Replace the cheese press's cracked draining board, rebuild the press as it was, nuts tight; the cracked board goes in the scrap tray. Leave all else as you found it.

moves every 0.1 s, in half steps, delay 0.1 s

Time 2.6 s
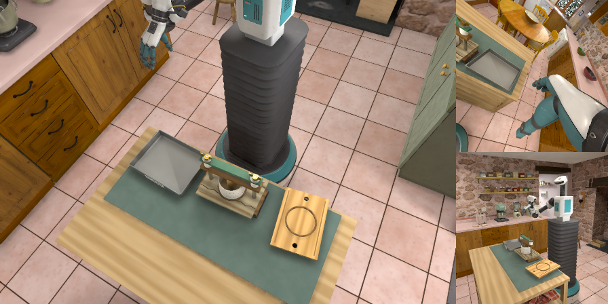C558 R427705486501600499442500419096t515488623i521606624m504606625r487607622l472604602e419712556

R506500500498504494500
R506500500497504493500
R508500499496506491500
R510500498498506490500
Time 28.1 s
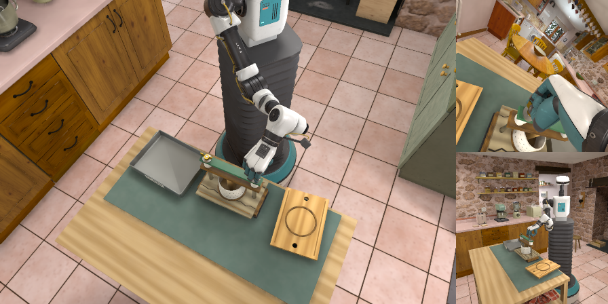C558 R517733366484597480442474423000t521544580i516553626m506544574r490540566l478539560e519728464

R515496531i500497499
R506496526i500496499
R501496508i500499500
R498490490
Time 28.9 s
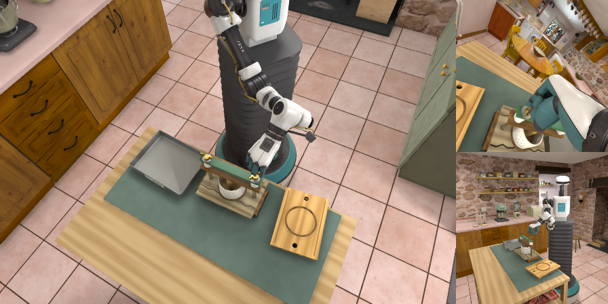C558 R518726367484597480442474423000t521544580i518546624m506544574r490540566l478539560e521725462

Ri500502501
Ri500502501
hold
R491496504
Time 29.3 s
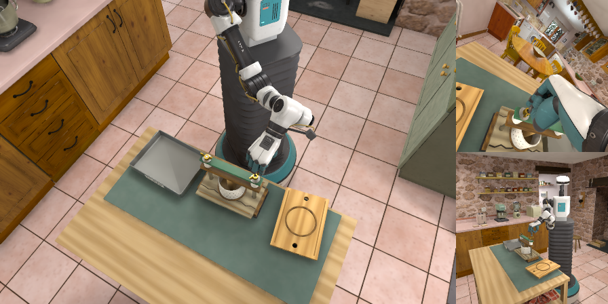C558 R518725367484597480442474423000t521544580i518547624m506544574r490540566l478539560e521725462

R473492507499504498500
R447490513501506497500
R421486519500508496500
R407486525500506496500
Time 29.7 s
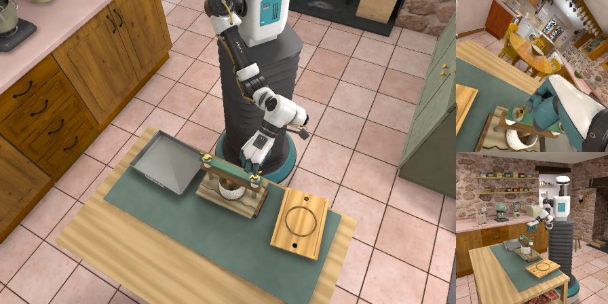C558 R509724369485597481439475425000t521544580i518548625m506544574r490540566l478539560e515727461

R401488532500506496500
R403490538
R403492544500502500500
R408496549499498503500
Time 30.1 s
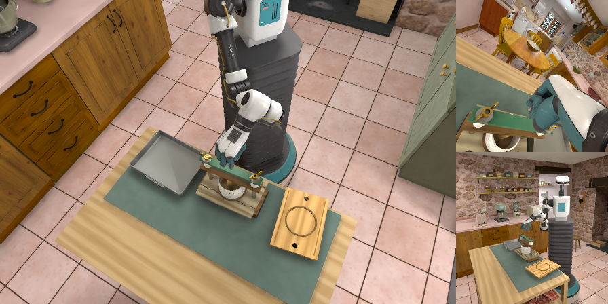C558 R489723375487597481436477426000t521544580i518548625m506544574r490540566l478539560e499733462

R413500555500496504500
R429504553500492504500
R447504545500492506500
R472502531500494504500
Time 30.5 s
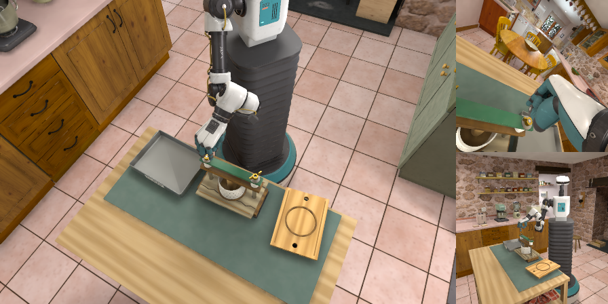C558 R474724385485597480441475424000t521544580i518548625m506544574r490540566l478539560e480739468

R489500515
hold
hold
hold
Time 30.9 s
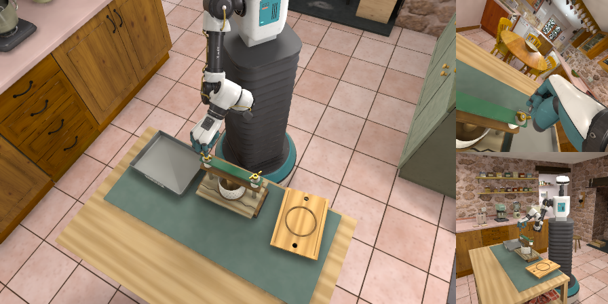C558 R472724386484597479442474423000t521544580i518548625m506544574r490540566l478539560e476739470

hold
hold
R501496502
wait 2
R503508501
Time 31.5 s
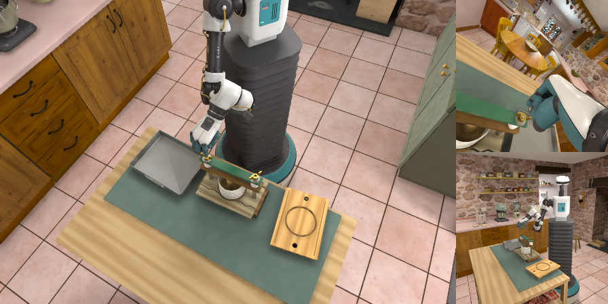C558 R472724386484597479442474423000t521544580i518548625m506544574r490540566l478539560e476739470

R502522499
R502534499
R502534499
R503532501
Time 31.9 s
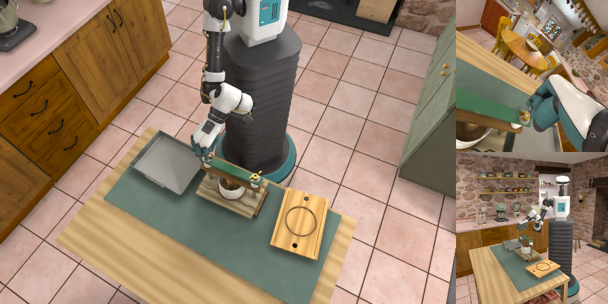C558 R472730386484597480442474423000t521544580i518548625m506544574r490540566l478539560e476741473

R503526503
R511516506
R520504511
R522498517
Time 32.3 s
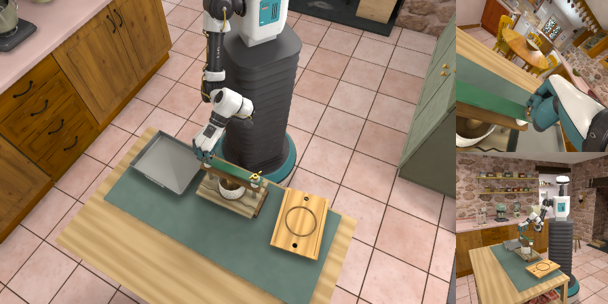C558 R474734386484597479442474423000t521544580i518548625m506544574r490540566l478539560e477743476

R517496521
R512496525
R506496530i500498499
R494498539i500497499
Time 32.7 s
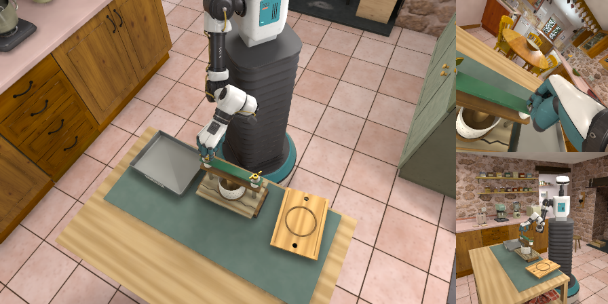C558 R476734390484597479442474423000t521544580i517550625m506544574r490540566l478539560e480744479

R478498541
R461498531i500497499
R450496510i500497499
R454496482
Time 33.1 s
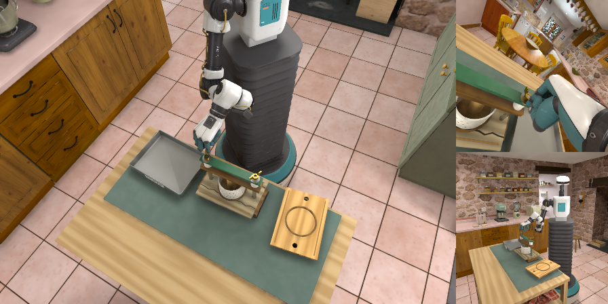C558 R470734396484597479442474423000t521544580i518545623m506544574r490540566l478539560e469744483

R467496462
R495498450i499503501
R521496452
R543496467i499505502
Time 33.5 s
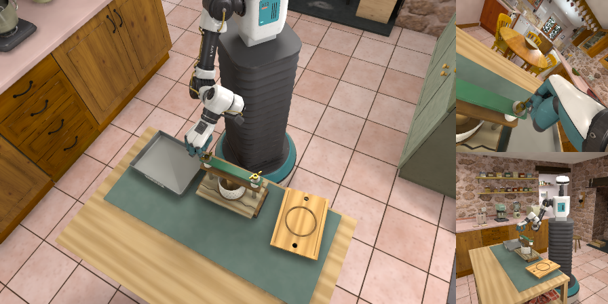C558 R467734388484597480441474423000t521544580i518545623m506544574r490540566l478539560e467741477

R554496489i499504501
R550496516i499502501
R538496539
R512496551
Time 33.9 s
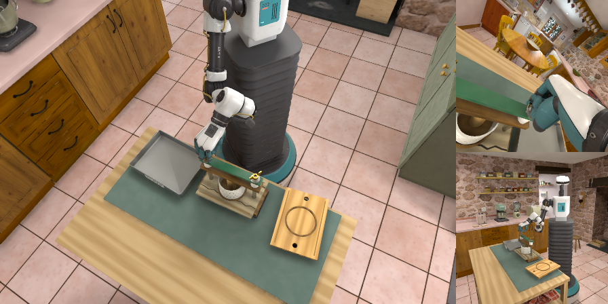C558 R476734389484597479442474423000t521544580i516552626m506544574r490540566l478539560e480744477

R489498552i500499500
R466498538i500496499
R452498520
R448496495i500497499
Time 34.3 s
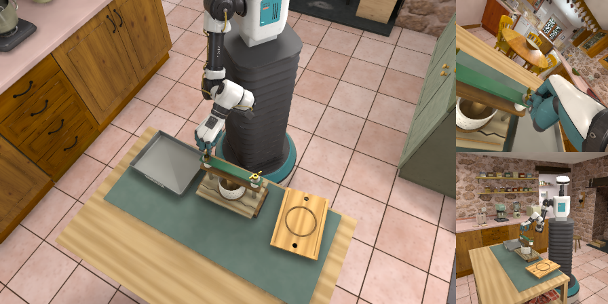C558 R471734395484597479442474423000t521544580i517547624m506544574r490540566l478539560e471744483

R459494474
R484496455i499502501
R509496449
R535496458
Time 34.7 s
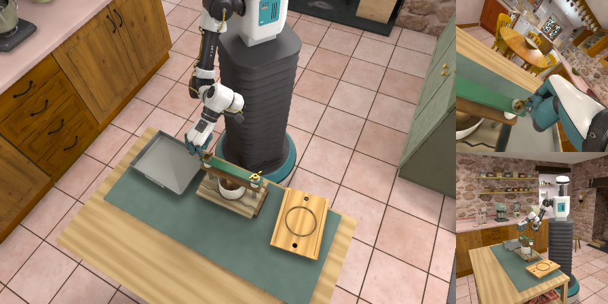C558 R467734388484597480441474423000t521544580i518546624m506544574r490540566l478539560e466741478

R549496478i499503501
R552496505i499503501
R544496527i499502501
R525496546
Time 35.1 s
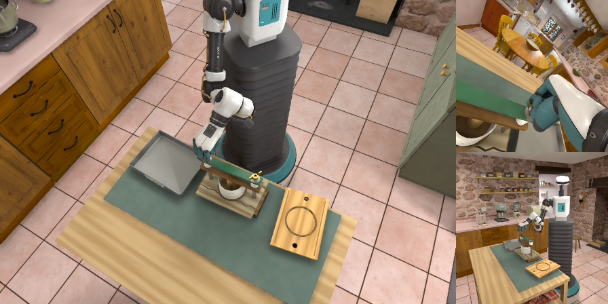C558 R476734389484597479442474423000t521544580i517551626m506544574r490540566l478539560e479743477

R502496553i500498499
R476498547i500497499
R456498531
R450496505
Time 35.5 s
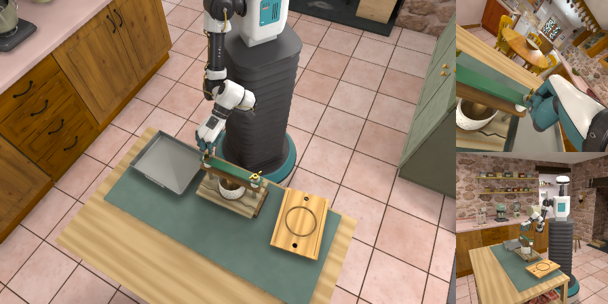C558 R472734395484597479442474423000t521544580i518546624m506544574r490540566l478539560e473745482

R454494482i499502501
R473496461i499502501
R495496450
R524496453i499505502
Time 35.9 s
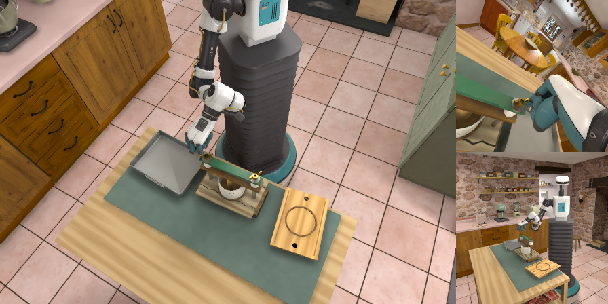C558 R466734389484597480441474423000t521544580i518545624m506544574r490540566l478539560e465741478

R543496467
R553498493i499504501
R550496516
R536496539i499501500
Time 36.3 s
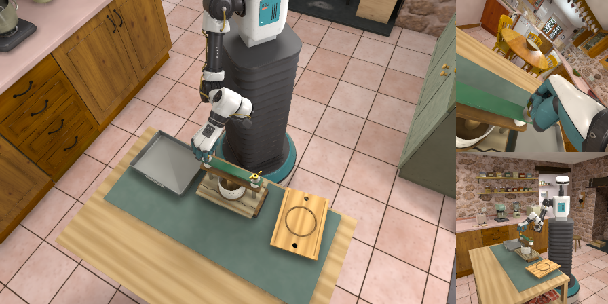C558 R474734387484597480442474423000t521544580i516552626m506544574r490540566l478539560e478743476

R512496551
R484498550i500497499
R464496539i500496499
R447496519i500497499
